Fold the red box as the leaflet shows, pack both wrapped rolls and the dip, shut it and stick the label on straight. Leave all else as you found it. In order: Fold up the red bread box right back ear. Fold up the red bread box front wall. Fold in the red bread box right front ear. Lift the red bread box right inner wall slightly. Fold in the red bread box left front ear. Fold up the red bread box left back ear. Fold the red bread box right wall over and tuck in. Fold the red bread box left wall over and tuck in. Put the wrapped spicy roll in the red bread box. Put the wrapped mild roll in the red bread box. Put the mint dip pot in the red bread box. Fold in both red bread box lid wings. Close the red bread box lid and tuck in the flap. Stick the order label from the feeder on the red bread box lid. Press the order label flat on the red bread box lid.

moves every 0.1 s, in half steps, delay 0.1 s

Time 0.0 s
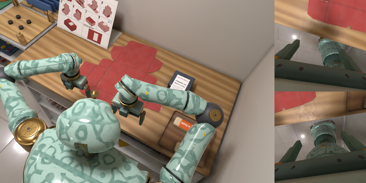C557 R502702342500600500591500460110e571658324 L441721385500600500591500459110e370683375

hold
B500503500
B501512499
R498498500 L498500500 B502523497
B503534495
R496500501 B503543495
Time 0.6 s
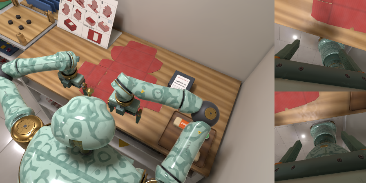C557 R497702345500600500591500459110e567658326 L436721388500600500591500458110e366683378

B504550494
B504554493
B505556493
B505554494
B504550494
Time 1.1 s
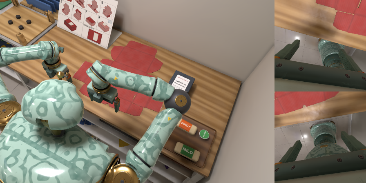C557 R474702358500600500590500457110e545658337 L414721402500600500590500456110e346683393

B503543495
B502535496
B502524497
B501512498
hold
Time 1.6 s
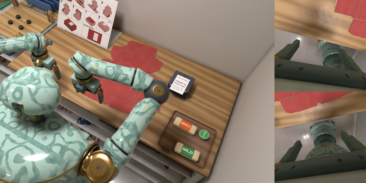C557 R459702368500600500589500455110e527658346 L399722413501600500589499455110e329683406

hold
hold
hold
hold
hold
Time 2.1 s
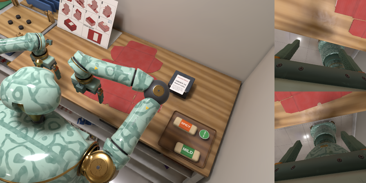C557 R459702367500600500589500455110e527658346 L400722413500600500589500455110e329683406

R495498495497504506500 L506494499500502500500
R468488484480524531500 L539474509500510500500
R440476473463544559500 L578452518500520500500
R432458470449556570500 L599442523500526500500
R434438472441558569500 L600440521500526500500
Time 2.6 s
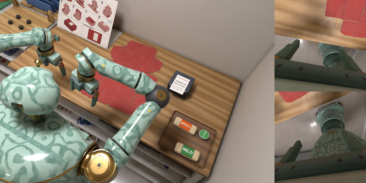C557 R451698364471594485576513436110e529668348 L411715415500600500584500446110e337680412

R437416475432554563500 L596440521500526498500e597452527
R445400478427548560500 L590442520500524498500
R458386485419542557500 L557464512500514498500
R471378491416534552500
R480372497413526546500 L498498500
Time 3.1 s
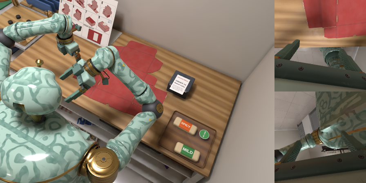C557 R437673358418545464535488407110e527696350 L432702420500600499573500431110e361670419

R491368503410518541500e451558512
R505368509408508537500
R514372515409500535500
R519376520409494531500
R526380527410490529500
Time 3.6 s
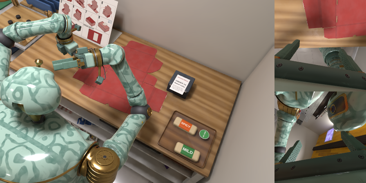C557 R437640361409484462538432438110e516709353 L431702420501600500573499431110e361670419

R529386533412484527500
R531396542412482525500
R532404550412480525500
R533414558414478526500
R534426571416478526500
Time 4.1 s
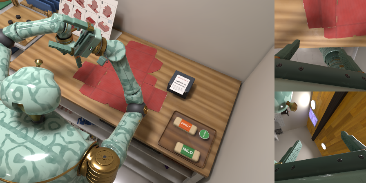C557 R445612372422440481559420509110e511708356 L431702420501600500573499431110e361670419

R536440585416482528500
R542456599416488530500
R548474612415494532500
R561500626417504532500
R574526635417516532500
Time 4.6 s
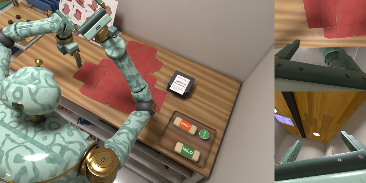C557 R456600398441424527570468564110e521699354 L431702420501600500573499431110e361670419

R591552633419526533500
R601574623422534529500e569416443
R603596609425540522500e554418446
R608612592426542516500e541428450
R610626568425542511500e533438453
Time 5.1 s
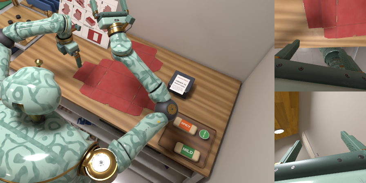C557 R480619431474453585586529542110e539680341 L431702420501600500573499431110e361670419

R612636544426544507500e526444456
R611642517424542503500
R609646492423538501500
R601646467421532499500
R589640442419526498500e515464460
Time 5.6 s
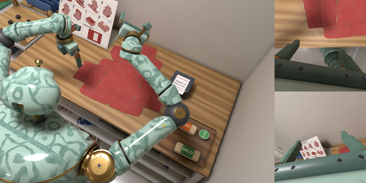C557 R510656437510518598589543483110e546668330 L431702420501600500573499431110e361670419

R560616413420510502500e516466456
R536592386422496507500e519472448
R522580374423488509500
R520576372423488509500
R520574374423488509500 L500500500
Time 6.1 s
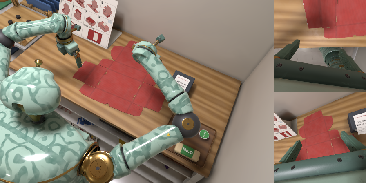C557 R523684411511577563588522458110e551662318 L431702420501600500573499431110e361670419

R522570372423488509500
R523568368423488511500
R521560378429488510500
R513536425454492506500
R505512472
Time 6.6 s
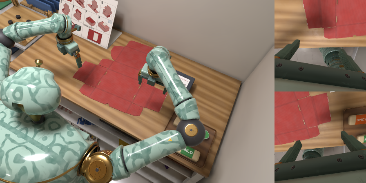C557 R529702379500600504592502460110e553659310 L431702420501600500573499431110e361670419

hold
hold
hold
hold
Le496488497
Le491470492
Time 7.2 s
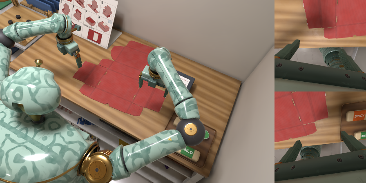C557 R529702377499600500592501461110e552659310 L431702420501600500573499431110e361670419

Le492458488
Le492450486
Re500502500 L500498498e491448482
Le492430474
Le494438475
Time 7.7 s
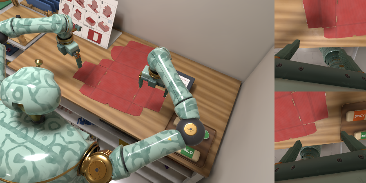C557 R529702377499600500592500461110e552659310 L431703420500600500573500431110e359660416

R498498498
hold
hold
hold
hold
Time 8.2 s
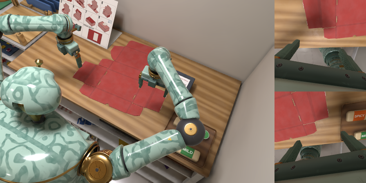C557 R529702377499600500592500461110e552659310 L431702420500600500573500431110e358652412

R500502498 L500500498
R500514500e502506502 L500514500e504506501
R502532502498500500500e503520505 L502532502498500502500e503522507
R502546502e507534507 L502546502e502538513
R502552502e510540504 L502552502e500542514
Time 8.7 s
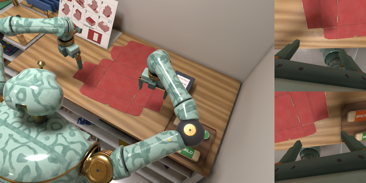C557 R529708378500600499592500460110e553661311 L432707420500600499573499431110e359655413

R500548500e512540502 L498548498e498540512
R498542498e510538502 L498540498e496538511
R496534497e510534502 L498534498e496536510
R499522496e508528499 L499522496500500498500e497528506
R499506496502500500500 L497506495502500498500
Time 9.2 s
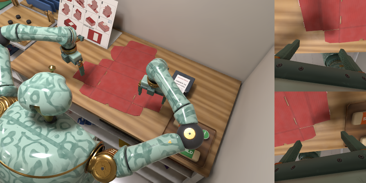C557 R529720378500600499592500461110e556671312 L432719420500600499573499431110e359665417

hold
hold
L500502498
R500502500
R503502509498500498460 L512502502500506498486
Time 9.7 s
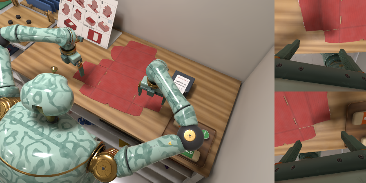C557 R529720377499600500592501461110e556673311 L431719420500600500573500431110e358667417

R516514547497500493460 L551512511501530492500
R533528591496500489460 L593524524502552486500
R542538611494500487460 L614530532503562484500
R539538612494500487460 L619530531503566482500
R536540608496500487468 L615530526505566481500
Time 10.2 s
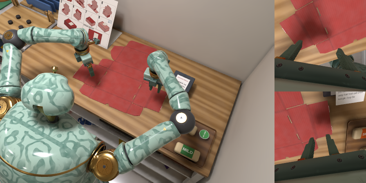C557 R536726396507600495592492461023e551674326 L451724425509600499541495409096e370673422

R537546606496500485500 L613532528506564479500
R538548600496500485500 L609536527505562481500
R533544593498500487500 L601536526505558483500
R520528560499498492500 L603536524505560481500
L607536527505560481500
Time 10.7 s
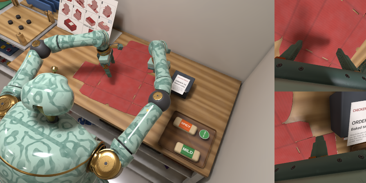C557 R545738423517598490590481461000e533685354 L480733432523597492484496401096e394690425

R504500503 L574528517504542487500
L532512505
hold
L498498500500500498500
hold
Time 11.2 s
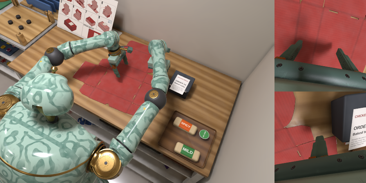C557 R546738424518598491590480462000e530687357 L493738435528595487460499408096e409698421

hold
hold
hold
R498496498 L498498498
hold
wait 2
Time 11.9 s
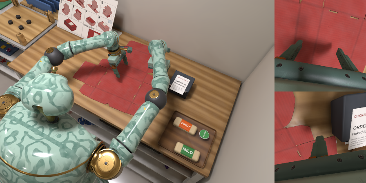C557 R546738424518598491590480462000e530687357 L493738435528595487460499408096e408698421

R500542498500502500500 L496542499502500500500
R500580498502502500500 L494580499502502500500
R500580500 L498580500
R496550499 L500550500
R496520497 L498522498
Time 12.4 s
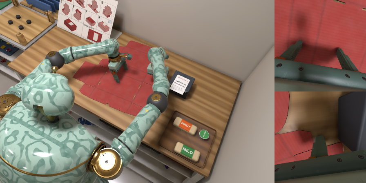C557 R546752424518598492590480461000e532693356 L493751435528595488459500409096e407705422

R498508500
hold
L498518498
R498508500
R491504503
R483502505
R478500508500500500500
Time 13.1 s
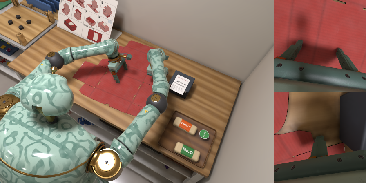C557 R546752424519598492590480461000e532694356 L493751435529595488459500409095e407706422

R480500509
R489498506
R489496504498500498500
R491486505495500491500
R489476504494500489500
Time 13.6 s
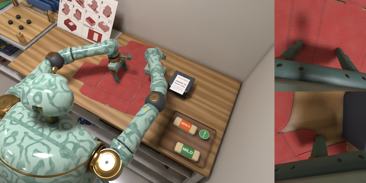C557 R543752425521597491589477461000e530694358 L493751435528595488459500409095e407706422

R485466507494500487500
R480460509497500491500
R474458512505500509500
R467462515513500531500
R458466519522498550500
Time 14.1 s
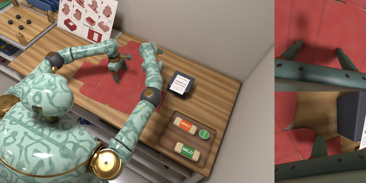C557 R541743426528595488587470461000e525690360 L492751435528595488459500409096e407706422

R452474522526498561500
R443486525526500559500e536506478
R438500528522500550500
R440520528514500535500
R447524525508500522500
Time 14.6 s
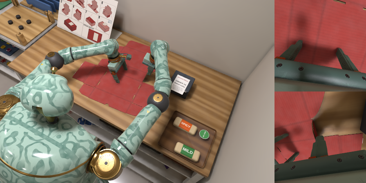C557 R528737431482598508590520461000e533690355 L492751435528595488459500409096e407706422

R448532521506500515500
R450536522506500511500
R452544522505500507500
R452544522
R467528515500500502500
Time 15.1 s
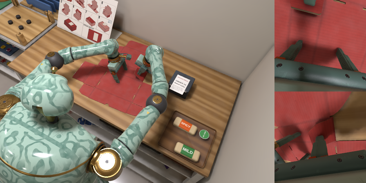C557 R515746437469594514586534462000e531697357 L492751435528595488459500409096e407706422

R489504502
R495462483500498500500
R488428461500490498500
R475440433501462496500e541462462
R460476414501434494500e539482464
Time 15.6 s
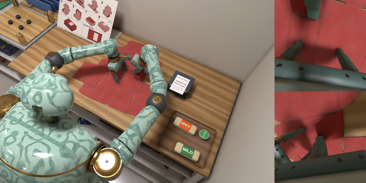C557 R509741435469594513587534465000e533695356 L492751435528595488459500409096e407706422

R454496405501420494500e534496467
R454500405501416494500
R456500403501416492500
R456502405501416492500
R457502405501416492500
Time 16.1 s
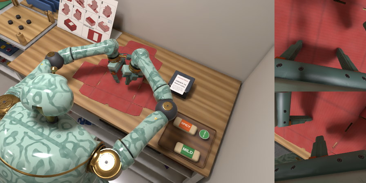C557 R497738410472596495591528530000e542693347 L492751435528595488459500409096e407706422

R457502405499418494500
R457504405499418492500
R456512411501422492500
R450540426501448496500
R449568444498476500500
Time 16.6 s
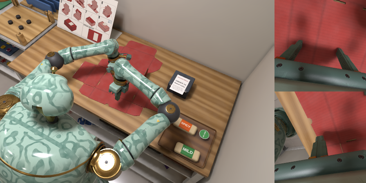C557 R486739385489598483549520585000e544693345 L492751435528595488459500409096e407706422

R467566470
R489548492498498500500
R500526500
hold
hold
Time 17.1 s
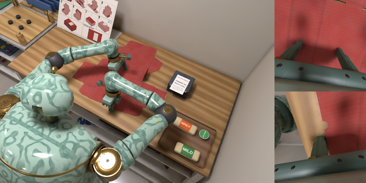C557 R479752378492598481539521590000e543701347 L492751435528595488459500409096e407706422

R503504507
R504502513
R507502517
R507502517
R506500513500500500500
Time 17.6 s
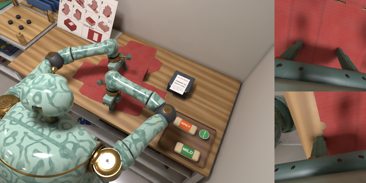C557 R479752379491598480539521590000e542701348 L492751435528595488459500409096e407706422

R504496511498500502500
R505488509491500505500
R505476509487500506500
R506466513487502506500
R509458520493502503500
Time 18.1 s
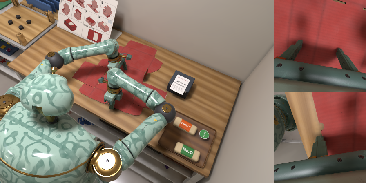C557 R479750380488596473537529588000e541700349 L492751435528595488459500409096e407706422

R511454528511500496500
R511458528528500489500e503474494
R498482498537502484500
R486512465542502483500
R486540465544500481500
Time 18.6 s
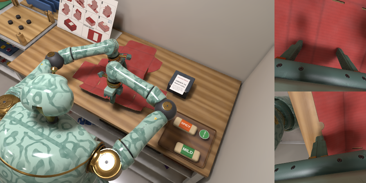C557 R481741383494599484539517590000e541693348 L492751435528595488459500409095e407706422

R494556485544500481500
R504542511533500485500
R510518524524498492500
R511486528514498502500
R509464530510498514500
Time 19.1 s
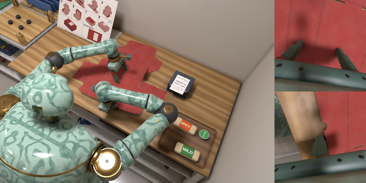C557 R479750380507598518539481590000e543698347 L492751435528595488459500409095e407706422

R513452543511496520500
R517454554510494524500e523528472
R523460567508496524500e516534478
R526472572504498523500
R528492572493498519500
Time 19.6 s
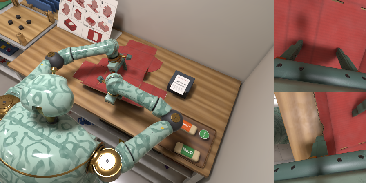C557 R482739390489596525539481590000e549701340 L492751435528595488459500409095e407706422

R529508570483500513500
R527526566480500509500
R523538555480500509500
R515530533
R507510505496502501512
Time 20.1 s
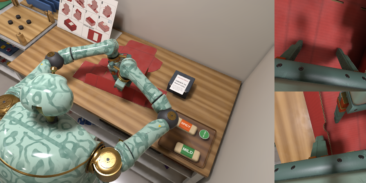C557 R489741407477597512539498592000e544706345 L492751435528595488459500409095e407706422

R513484458503502492500
R527466413509502485531
R537488370511500482500
R548522352511500482500
R583540372502500488500e558522364
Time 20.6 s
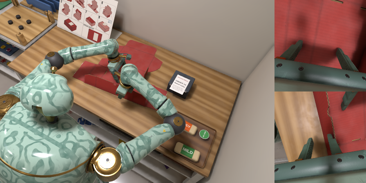C557 R494739391485598516540491591040e553702334 L492751435528595488459500409095e407706422

R613538408489500496500
R583524452
R531508483494500499500
hold
hold
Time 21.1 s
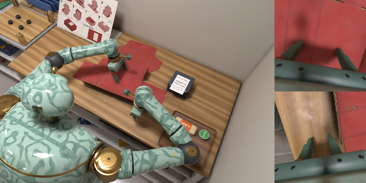C557 R512746371490598514540491591041e562706308 L492751435528595488459500409095e407706422

hold
R502500500
hold
R504502503
hold
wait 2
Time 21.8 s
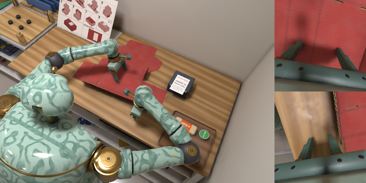C557 R513746371491599514540491591041e562706308 L492751435528595488459500409095e407706422

R517490533
R530482562500498500516
R524484563
R510492548500500500539
R493496539
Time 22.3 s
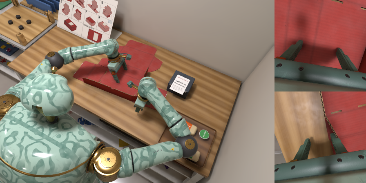C557 R517743381490599513539492592070e561705315 L492751435528595488459500409095e407706422

R478498535
R463496536
R455492537
R447492527
R440494518500500500480
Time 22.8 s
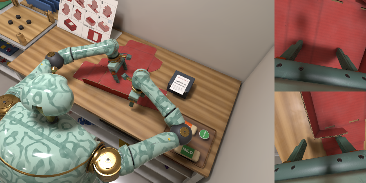C557 R508741391490599513539492592081e557704326 L492751435528595488459500409095e407706422

R443500523
R452508530500498500460
R471508525500498502460
R488504512500500502490
R497500504502500500489
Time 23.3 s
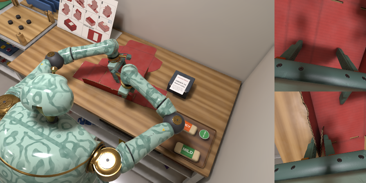C557 R497742396490599513539492592021e550702338 L492751435528595488459500409095e407706422

hold
R502500500500500500500
R502498500500500502533
R504488503
R509470508498500500500
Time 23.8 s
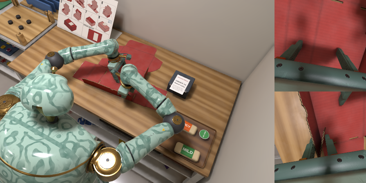C557 R497741397490599514539491592042e550702338 L492751435528595488459500409095e407706422

R524440512498504498500
R544420514498512498500
R572440504499538496500
R592476494497566493460e519468463
R601496489495580491460
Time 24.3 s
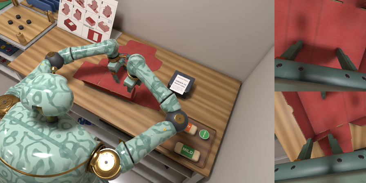C557 R508727398495599514556491582044e551691335 L492751435528595488459500409095e407706422

R604500487493582491467
R600500487494582489500
R600502485496582489500
R598506486496580489500
R593516488496580489500
